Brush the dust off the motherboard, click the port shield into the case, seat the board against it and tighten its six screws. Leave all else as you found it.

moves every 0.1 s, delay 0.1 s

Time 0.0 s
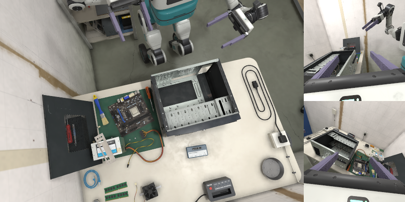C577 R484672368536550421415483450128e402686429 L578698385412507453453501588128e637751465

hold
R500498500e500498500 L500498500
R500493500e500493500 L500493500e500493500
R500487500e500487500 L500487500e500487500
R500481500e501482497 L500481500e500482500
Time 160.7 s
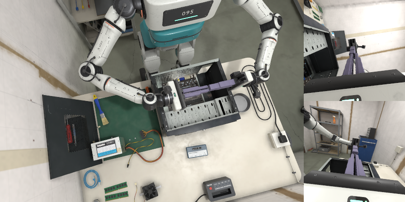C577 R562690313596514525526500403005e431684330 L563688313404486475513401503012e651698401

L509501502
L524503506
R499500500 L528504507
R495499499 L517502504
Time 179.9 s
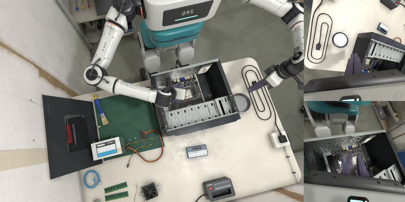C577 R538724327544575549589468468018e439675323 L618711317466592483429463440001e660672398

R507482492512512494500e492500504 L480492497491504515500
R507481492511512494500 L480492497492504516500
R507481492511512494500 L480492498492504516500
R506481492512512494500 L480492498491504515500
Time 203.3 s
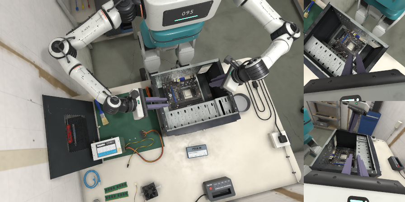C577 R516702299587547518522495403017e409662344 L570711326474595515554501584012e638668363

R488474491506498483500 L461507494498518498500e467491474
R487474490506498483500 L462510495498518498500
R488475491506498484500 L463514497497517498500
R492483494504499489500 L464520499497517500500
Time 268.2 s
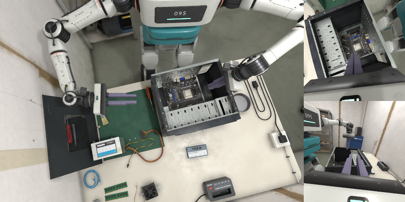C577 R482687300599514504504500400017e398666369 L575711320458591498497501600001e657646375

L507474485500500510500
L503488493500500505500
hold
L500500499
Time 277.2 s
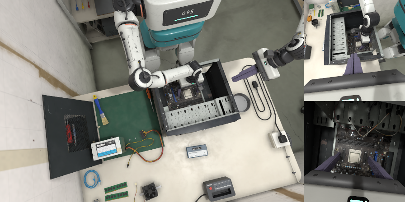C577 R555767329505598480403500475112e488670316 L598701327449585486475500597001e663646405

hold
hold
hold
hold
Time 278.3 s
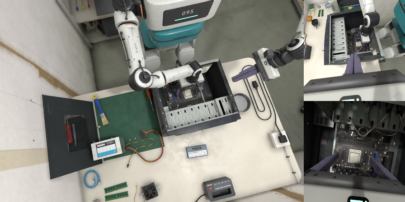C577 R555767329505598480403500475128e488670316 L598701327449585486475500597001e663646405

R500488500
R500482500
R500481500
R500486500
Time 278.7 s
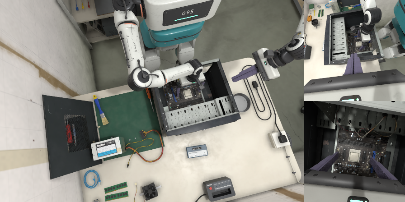C577 R555761329505598480403500475128e487667316 L598701327449585486475500597001e663646405

R500492500
hold
hold
R500500500
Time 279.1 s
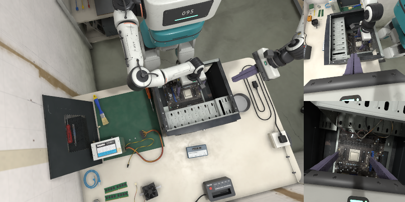C577 R555759329505598480403500475128e487666315 L598701327449585486475500597001e663646405

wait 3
R491480496502497501496e488481496
R482459492504494501500
R481452492504491500500
R485455493502489500500
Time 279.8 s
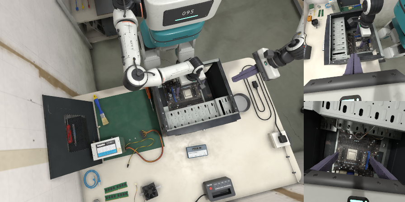C577 R550747326506598483405500469128e477655313 L598701327449585486475500597001e663647405

R490458493498487499500
R495459493495485497496
R497460494494484497500
R498461494493484496496
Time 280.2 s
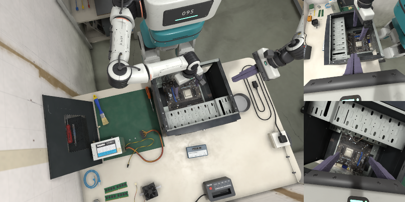C577 R546726323514597480415502447120e467645314 L598701327449585486475500597001e663647405

R499464495493485495500 L498499499499500504500
R499468494494485494496e474485507 L495499497498500509500
R501474494495486492500 L492498496497500513500
R502480494495487490496 L491497496496500515500
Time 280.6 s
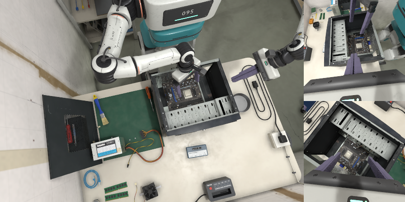C577 R546713321526593476428503430112e455639317 L596701327441580485475500597001e664649407

R503486493495488488500 L491497495496500516500
R504490493496488487496 L491497495496500517500
R503491494496488487500 L491496495496500517500
R503491494496488486496 L491496495496500516500
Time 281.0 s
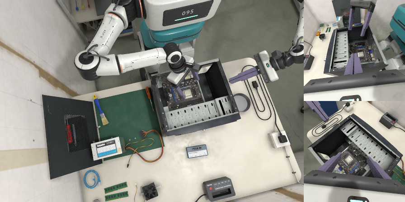C577 R547707318547585477444509418104e440644321 L592700325424562481475500597001e665654410

R503491494497488486500 L492496495495500516500
R503490494497489486496 L492496495495500517500
R504490494496489486500 L493496496496500517500
R503490495496488487496 L492495496496500516500
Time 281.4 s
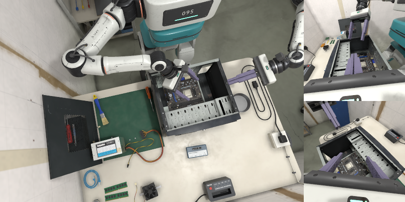C577 R549702315570570484464514408096e427651327 L588697322410536477475500597001e665660410

R502490496496488487500 L492496496496500516500
R502490495496488486496 L493496495496500517500
R502490495496488486500 L493495496496500517500e497514491
R502489495496488486496 L494495496496500517500e497512492
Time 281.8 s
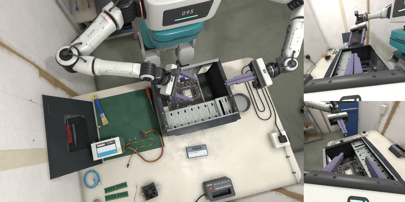C577 R550699314583555493482515403088e420657333 L586696320404515476475500597001e664666407

R502489495496488486500 L494496496496500516500
R501489495496488486496 L494495496496500516500
R501489496496488486500 L494495496496500517500
R501489497496488486496 L492495496496500516500
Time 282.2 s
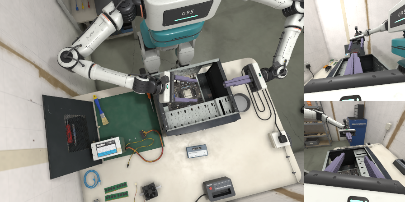C577 R550694311593537506503511401080e418668335 L583694319404489476475500597001e662673402

R501489497496488486500 L484494494497499512500
R502489498496488486496 L473492492499499507500
R512493501496491489500 L462490490499500504500
R522498504497494492496 L459491490e491505481
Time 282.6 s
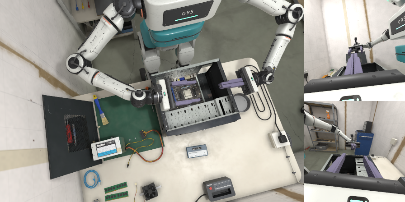C577 R552689310596517523523502403072e424679334 L571690315407472476475500597001e658680396

R520500504 L471494493
R512501503500500499496 L486497497
L496499499
R501500501500500500496
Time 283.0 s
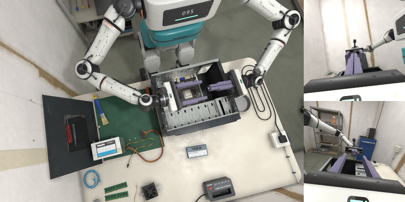C577 R558689312596514525525500403064e428682332 L563688313407472476475500597001e656681392

L500500500
R500500500500500500496
hold
R500500500500500500496
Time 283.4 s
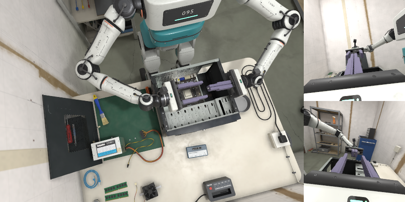C577 R558689312596514525525500403056e428682332 L563688313407472476475500597001e656680393

hold
R500500500500500500496
hold
R500500500500500500496
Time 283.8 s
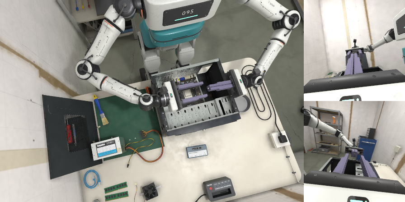C577 R558689312596514525525500403048e428682332 L563688313407472476475500597001e656680393

hold
R500500500500500500496
hold
R501500500500500500496
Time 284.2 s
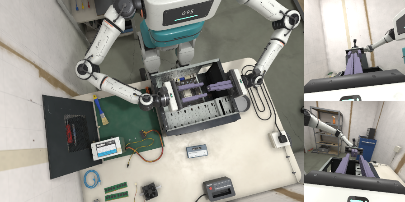C577 R558689312596514525525500403040e428682332 L563688313407472476475500597001e656680393

R504501501
R507502502500500500496
R508502502
R508501502500500500496
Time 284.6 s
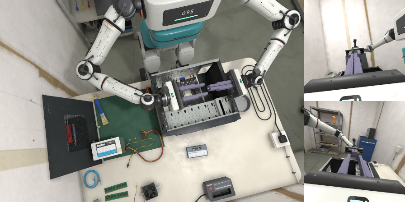C577 R560690312596514525525500403032e430683331 L563688313407472476475500597001e656680393

R506501501
R503501500500500500496
hold
R500500500500500500496
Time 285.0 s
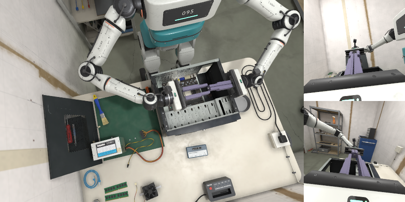C577 R563690313596514525525500403024e431683330 L563688313407472476475500597001e656680393

hold
hold
R500500501
hold
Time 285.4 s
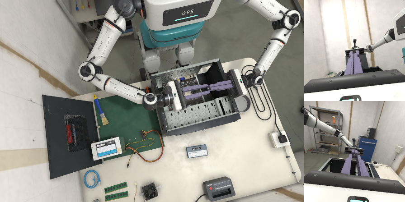C577 R562690313596514525525500403020e431683330 L563688313407472476475500597001e656680393

R500500502
R500500501500500501497
hold
R500500501500500500500
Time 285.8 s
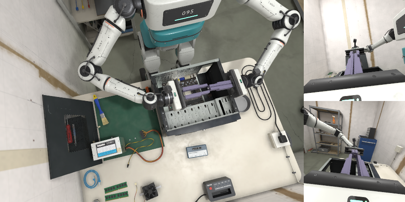C577 R562690313596514525525500403020e431682330 L563688313407472476475500597001e656680393

hold
hold
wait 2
R501501499
hold
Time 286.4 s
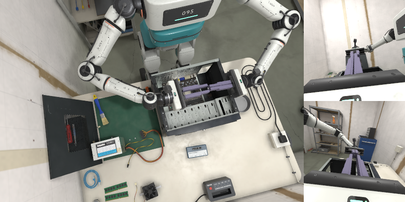C577 R562690313596514525525500403017e431683330 L563688313407472476475500597001e656680393

hold
R501500499
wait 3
R500500499500500500496
hold
hold
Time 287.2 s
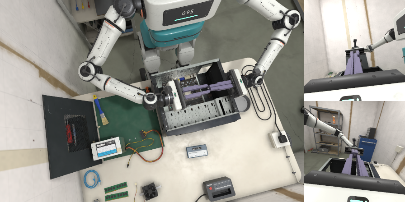C577 R562690313596514525525500403015e431683330 L563688313407472476475500597001e656680393

R501500500500500500496
hold
R501500500500500500497
hold
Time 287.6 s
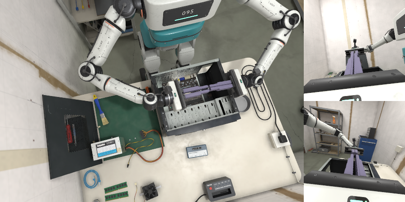C577 R563690313596514525526500403007e431683330 L563688313407472476475500597001e656680393

hold
hold
hold
L499500500500500500511
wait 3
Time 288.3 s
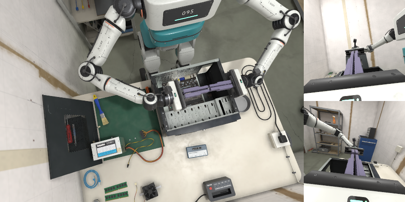C577 R563690313596514525526500403005e431683330 L563688313407472476475500597012e656680393

L507502502
L522506506
R498500499 L528508506
R494499499 L518505504
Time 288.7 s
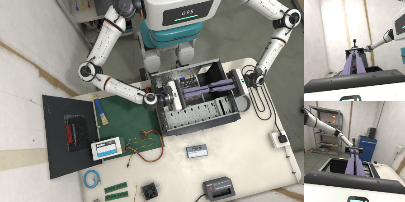C577 R563690313596514525526500403005e431683330 L569690314407472476475500597012e658680396

R492499498 L506502502
R494499498 L501501500
R497499499
hold
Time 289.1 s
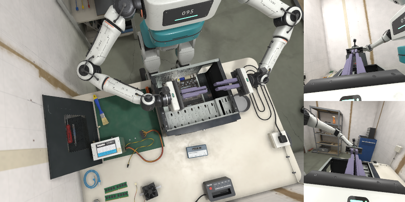C577 R560690312596514525525500403005e429682331 L572691315407472476475500597012e658680397

hold
hold
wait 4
L485498496502500492500
L472496493504500486500
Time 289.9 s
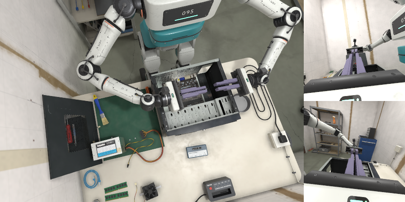C577 R560690312596514525525500403005e429682331 L570691314406477476475500597012e658679396

R499500500 L476496494503500490500
L486499496
L492500497
L493499498
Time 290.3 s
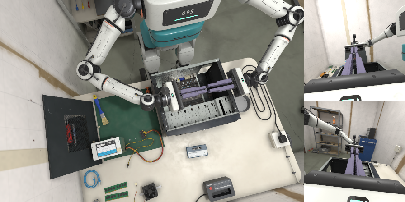C577 R560690312596514525525500403005e429682331 L562690312404486475475500597012e658676393

L494499499
Le501495498
hold
hold
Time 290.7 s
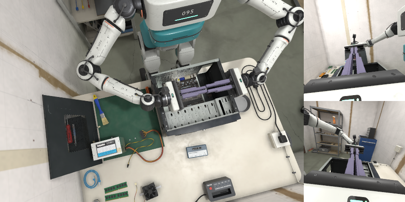C577 R560690312596514525525500403005e429683331 L560689312404486475475500597012e658675392

L500500500
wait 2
L500500500500500499488
hold
L500500500500500500500
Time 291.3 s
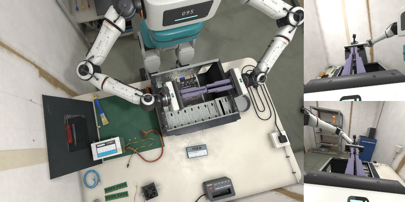C577 R560690312596514525525500403005e429683331 L560689312404487475475500597012e658675392

hold
hold
hold
hold
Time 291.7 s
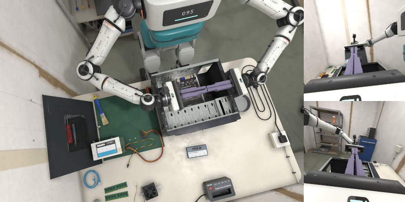C577 R560690312596514525526500403005e429683331 L560689312404486475475500597001e658675392

hold
R500500500500501500510
R500500500500501500508
R500500500500500500500
hold
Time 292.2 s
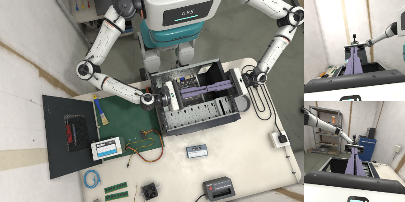C577 R560690312596514525525500403012e429683331 L560689312404486475475500597001e658675392

hold
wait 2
R501501500
R501502500
hold
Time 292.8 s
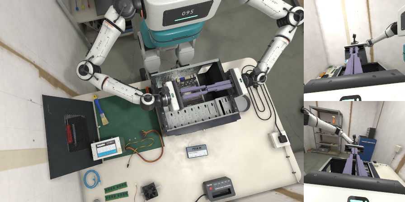C577 R560690312596514525525500403013e429683331 L560689312404486475475500597001e658675392

hold
hold
R500500500500500500496
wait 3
R500500500500500500497
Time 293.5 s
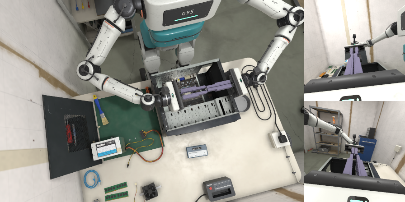C577 R560690312596514525525500403008e429683331 L560689312404486475475500597001e658675392

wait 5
L500500500500500500511
hold
hold
hold
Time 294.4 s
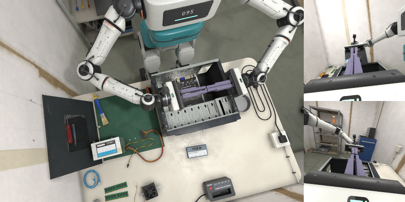C577 R560690312596514525525500403007e429683331 L560689312404486475475500597010e658675392

hold
hold
L503500501
L508501502
L509501503509501502500
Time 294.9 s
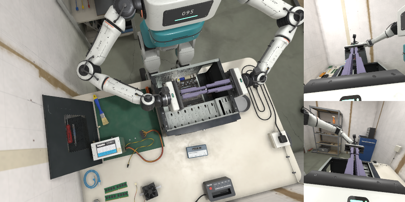C577 R560690312596514525525500403007e429683331 L561689312404486475475500597012e658675393

L505500502525503506500
L501499502537506510500
L500499502542506511500
L500499502543506511500e501487496
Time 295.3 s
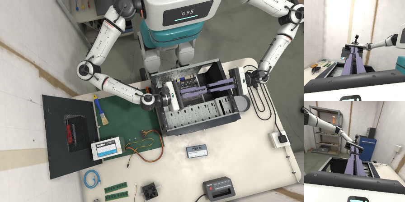C577 R560690312596514525525500403007e429683331 L563690313404486475483459589012e659672393

L500500502544507511500
L500499501544507511500
L500499501544506511500
L499499502539506510500
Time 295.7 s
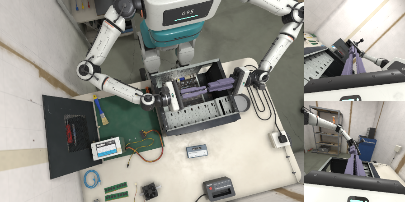C577 R560690312596514525525500403007e429683331 L563689314404486475502410544012e659667392

L498499501532505508500e499491495
L495499500522503505500
L492499499510501502500
L493499498
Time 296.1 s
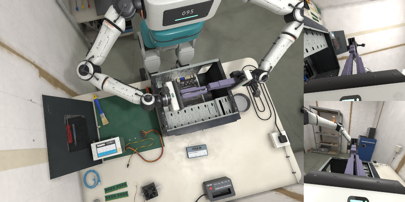C577 R560690312596514525525500403007e429683331 L562689314404486475513401504012e659665390

L496499498
L498500499
hold
hold
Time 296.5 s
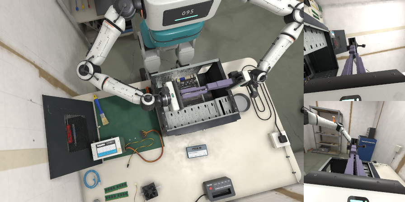C577 R560690312596514525525500403007e429683331 L560688314404486475513401503012e658665389

hold
L500500501500500500488
hold
L500500500
hold
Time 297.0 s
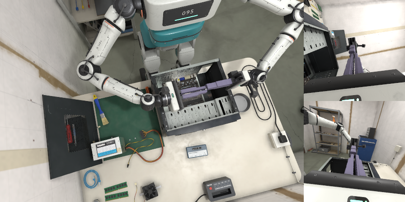C577 R560690312596514525525500403007e429683331 L560688314404486475513401503000e659665389

hold
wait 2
L500500500500500500512
hold
hold
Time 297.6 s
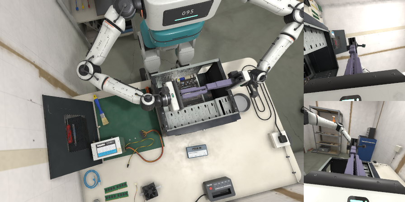C577 R560690312596514525525500403007e429683331 L560688314404486475513401503001e658665389

hold
hold
hold
L509501502
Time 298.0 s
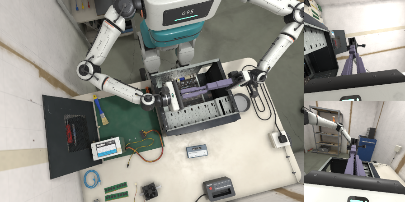C577 R560690312596514525525500403006e429683331 L560688314404486475513401503013e658665389

L524503506
R499499499 L528504507
R495499499 L518503505
R493499498
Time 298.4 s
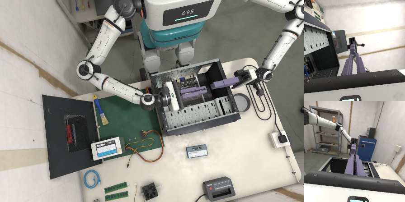C577 R559690312596514525525500403006e429683331 L570690316404486475513401503013e661664394

R493499498 L501500500
hold
R499500500
hold
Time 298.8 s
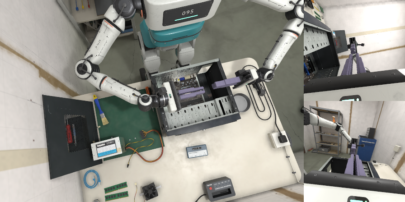C577 R557690311596514525525500403006e428682332 L570690316404486475513401503013e661664394

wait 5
R496508504495495503500 L507505499505497495500
R492515508491489506500 L514510497509495489500
R491517510490487507500 L517511497511494487500
R491518510490487507500e507491491 L517511497511494486500e505478516
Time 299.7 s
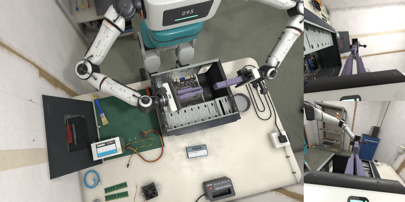C577 R555694313592522533535494407006e430681330 L574692316405499470503400495013e663659400

R491518510489488507500e504492494 L518511497511493486500e504477515
R491518510489488507500e508493492 L518511498511493486500e503480514
R491518509490487507500 L518512499511494486500e502485513
R490518508490487508500 L518512498511494486500e501490510
